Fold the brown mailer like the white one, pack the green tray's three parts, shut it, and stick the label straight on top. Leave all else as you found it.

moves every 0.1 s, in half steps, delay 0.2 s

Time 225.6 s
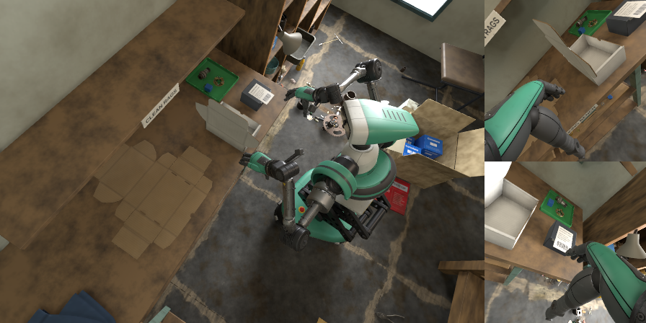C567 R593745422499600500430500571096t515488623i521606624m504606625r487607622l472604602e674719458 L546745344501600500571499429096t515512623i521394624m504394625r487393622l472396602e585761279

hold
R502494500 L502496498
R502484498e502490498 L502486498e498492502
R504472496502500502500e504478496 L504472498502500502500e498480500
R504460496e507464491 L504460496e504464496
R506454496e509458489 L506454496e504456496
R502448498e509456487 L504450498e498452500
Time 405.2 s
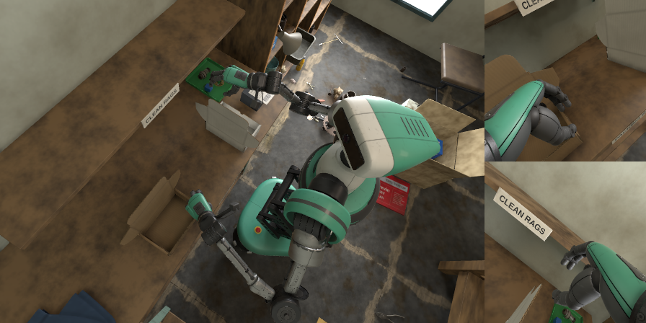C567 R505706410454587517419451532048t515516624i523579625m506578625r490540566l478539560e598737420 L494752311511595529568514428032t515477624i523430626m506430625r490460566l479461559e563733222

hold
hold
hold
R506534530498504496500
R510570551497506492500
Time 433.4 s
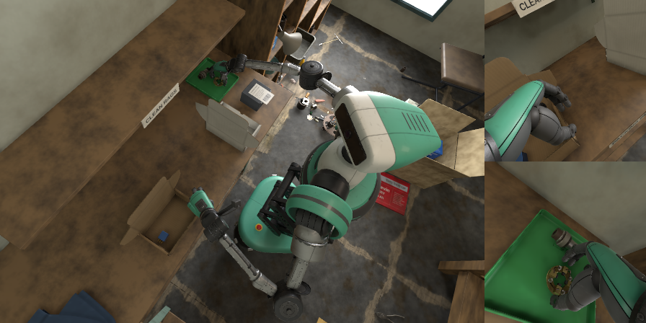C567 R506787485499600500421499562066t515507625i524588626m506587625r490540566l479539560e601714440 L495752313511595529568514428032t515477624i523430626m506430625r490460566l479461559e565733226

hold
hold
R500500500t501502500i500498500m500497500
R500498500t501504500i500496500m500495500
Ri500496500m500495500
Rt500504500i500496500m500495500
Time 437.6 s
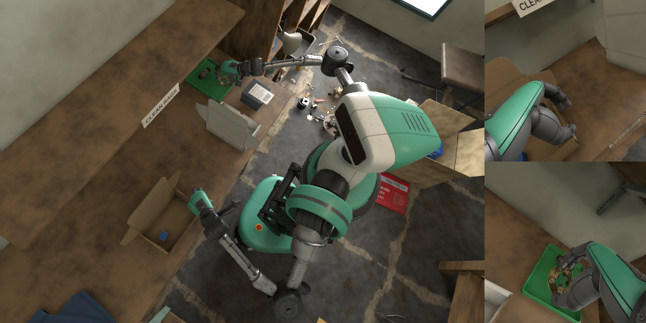C567 R511754459481598511417478551049t515511624i524571625m507579625r490542556l478542551e625702452 L495752313511595529568514428032t515477624i523430626m506430625r490460566l479461559e565733226

R506422423505490512500e504482502
R502416426507490511500
R496416428507488511500
R491412435505486512500
R485412437505486512500
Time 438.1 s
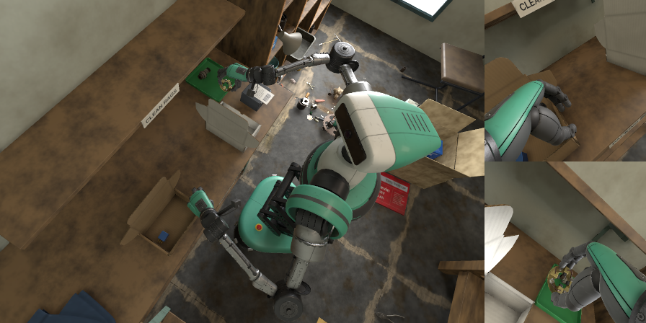C567 R512731435467593516416463540049t515511624i524571625m507579625r490542556l478542551e627697453 L495752313511595529568514428032t515477624i523430626m506430625r490460566l479461559e565732226

R481414435505486512500e467472495
R477418436503488512500e463470493
R473422436503488512500
R478440450503490510500
R488472477
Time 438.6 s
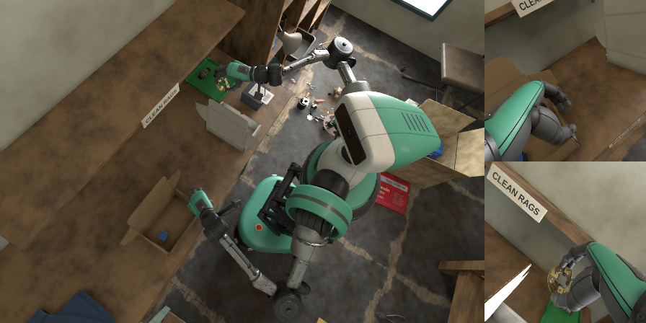C567 R508711420456589515416454529049t515511624i524571625m507579625r490542556l478542551e621691452 L495752313511595529568514428032t515477624i523430626m506430625r490460566l479461559e565733226

R498494496
hold
hold
hold
B500501500
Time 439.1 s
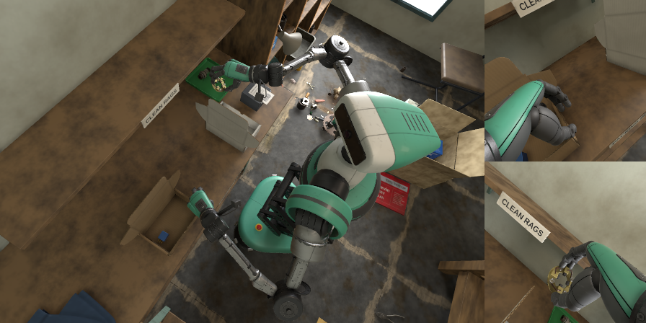C567 R504703414452587514417450525049t515511624i524571625m507579625r490542556l478542551e616689450 L495752313511595529568514428032t515477624i523430626m506430625r490460566l479461559e565733226

B498505500
B496512500
B493520499
B491528499
B489536499
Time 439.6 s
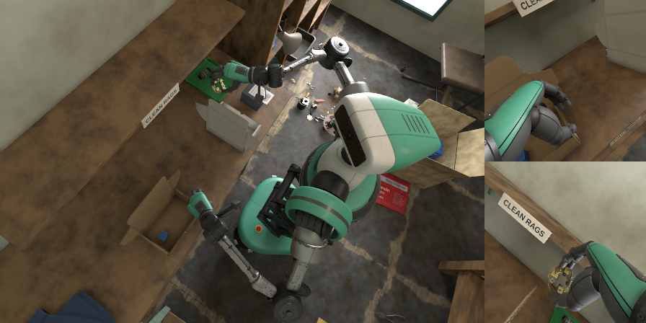C567 R504703411452587514417450525049t515511624i524571625m507579625r490542556l478542551e616689448 L494752311510595529568514428032t515477624i523430626m506430625r490460566l479461559e564733224

B488541499
B486544498
B485546499
B485546499
B486545499
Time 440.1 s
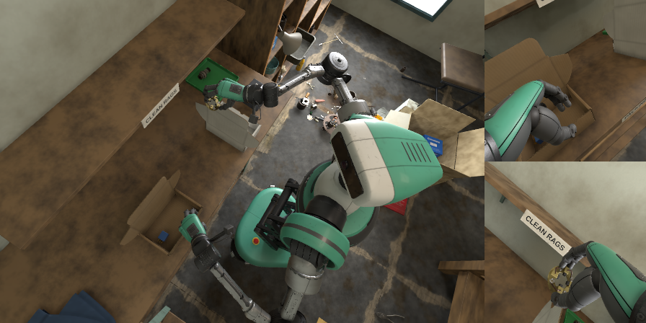C567 R499703390452587514417450525049t515511624i524571625m507579625r490542556l478542551e612689429 L489752290511595529568514428032t515477624i523430626m506430625r490460566l479461559e559733205

B487542498
B488538499
B490532499
B492525499
B495517499
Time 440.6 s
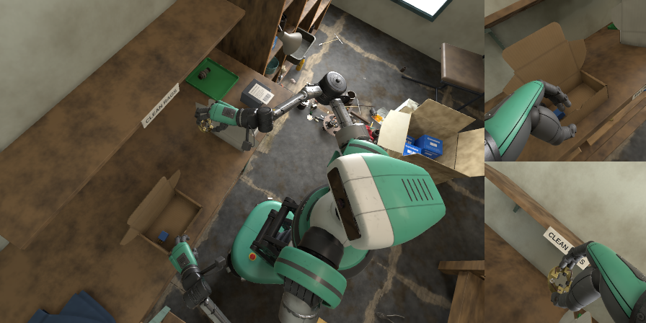C567 R493703367452587515417450526049t515511624i524571625m507579625r490542556l478542551e606689405 L483752267511595529568514428032t515477624i523430626m506430625r490460566l479461559e553733181

B497508500
hold
hold
hold
R500498498
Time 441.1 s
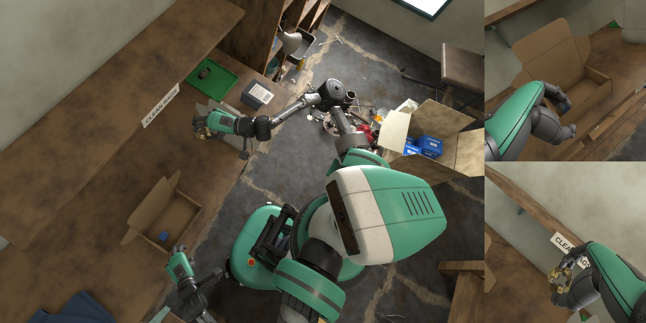C567 R492703362452587515417450526049t515511624i524571625m507579625r490542556l478542551e604689397 L481752261511595529567514428032t515477624i523430626m506430625r490460566l479461559e551733174

hold
hold
hold
hold
R494530470497494492500
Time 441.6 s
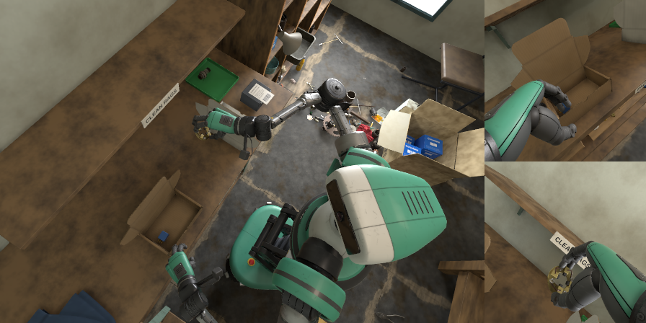C567 R492703361452587515417450526049t515511624i524571625m507579625r490542556l478542551e604689397 L481752261511595529567514428032t515477624i523430626m506430625r490460566l479461559e551733174

R487560437497488486500
R482574419497486482500
R480570421497486482500
R482572423497486482500e448512476
R486572425497486482500
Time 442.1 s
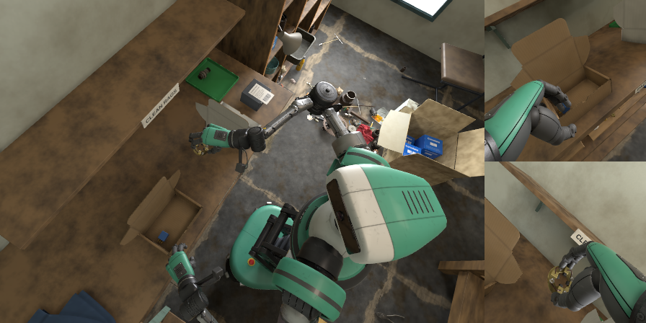C567 R489715349460591509411459520049t515511624i524571625m507579625r490542556l478542551e597692395 L481752261511595529567514428032t515477624i523430626m506430625r490460566l479461559e551733174

R490570423499486484500
R492572422499486484500
R492574422499486484500
R490572423501486484500e449520460
R476570426501486482500e444516450
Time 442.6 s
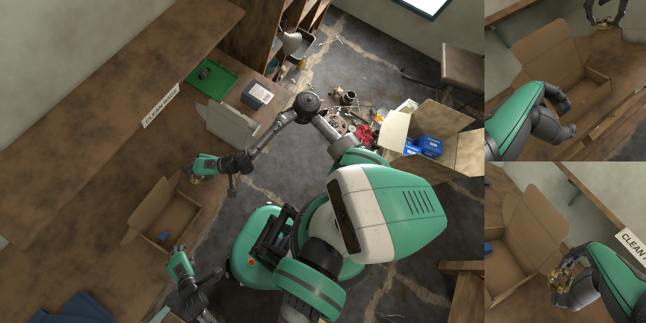C567 R486735328475597503404474509049t515511624i524571625m507579625r490542556l478542551e583697387 L481752261511595529567514428032t515477624i523430626m506430625r490460566l479461559e551732174

R456564431499484482500e439516439
R439558439498484480500
R432562449498484478500
R441570465499488484500
R460582479499492492500
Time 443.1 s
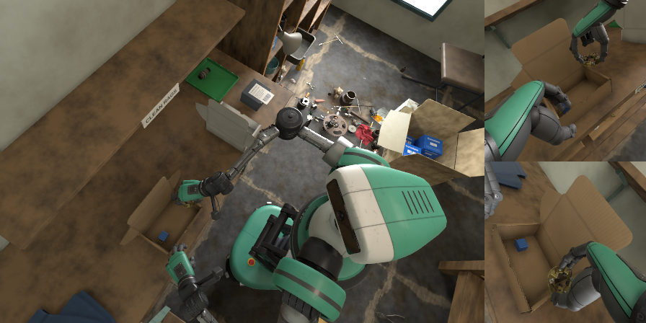C567 R476754310492600500400493495049t515511624i524571625m507579625r490542556l478542551e568702372 L481752261511595529567514428032t515477624i523430626m506430625r490460566l479461559e551733174

R481582493
R494576502500498500500e499530484
R501572508e503528490
R501568508e505530490
R500554504e503526490
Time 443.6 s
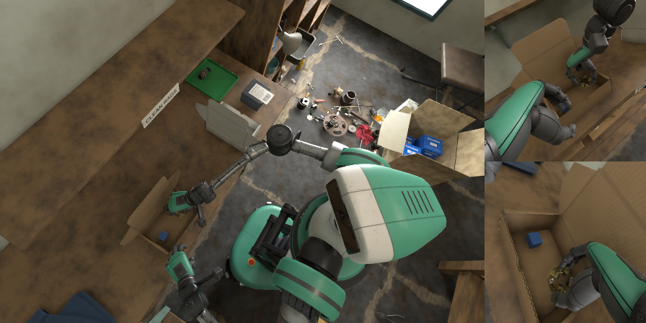C567 R469774306500600500401500489049t515511624i524571625m507579625r490542556l478542551e561711359 L481752261511595529567514428032t515477624i523430626m506430625r490460566l479461559e551733174

R500540502e501518492
R500526502
R500520500
R500512500
hold
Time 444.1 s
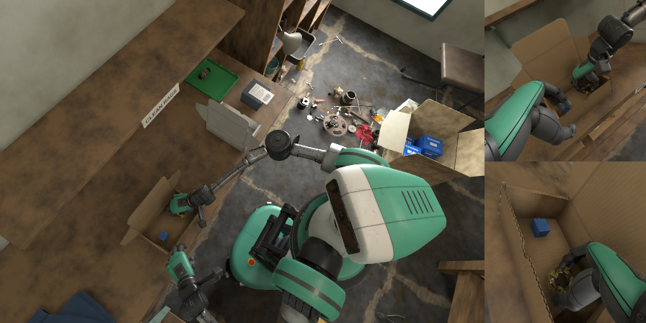C567 R469786307499600500401499489049t515511624i524571625m507579625r490542556l478542551e562716357 L481752261511595529567514428032t515477624i523430626m506430625r490460566l479461559e551733174

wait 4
R502498502
hold
R500498502
hold
hold
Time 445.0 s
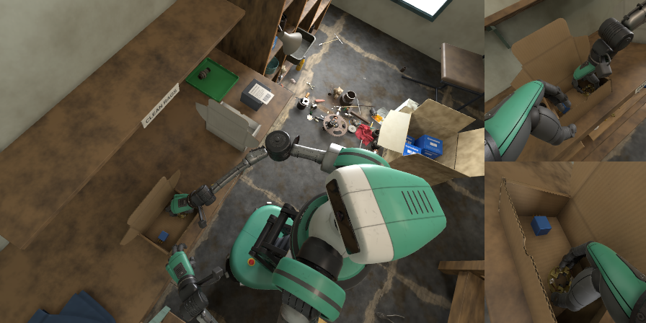C567 R470787307499600500401499489049t515511624i524571625m507579625r490542556l478542551e562717357 L481752261511595529567514428032t515477624i523430626m506430625r490460566l479461559e551733174

Rt501514499i499491499m500494499r500501500
Rt500505500i500497500m500498500
R502498500t500499500i500501500m500501500r500499500
Rt500499500i500502500m500501500r500499500
Rt500498500i500503500m500502500
Rt500498500i500503500m500502500
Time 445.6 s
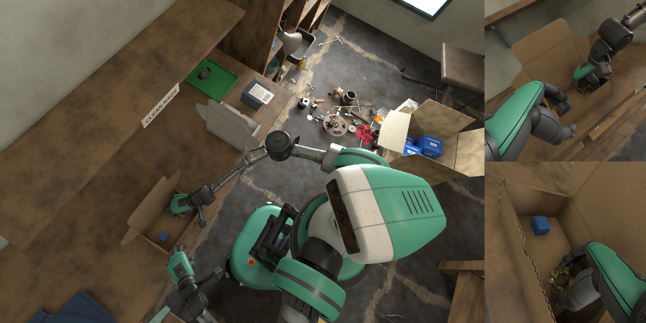C567 R470787307499600500401499489050t515510625i524571626m507580625r490542556l478542551e562717357 L481752261511595529567514428032t515477624i523430626m506430625r490460566l479461559e551733174

Rt500495500i500507500m500505500r500500501l500499501
Rt500495500i500513500m500507500r500499502l500498504
Rt500498500m500504500r500499506l500499503
Rm500502500l501499505
Rt500501500
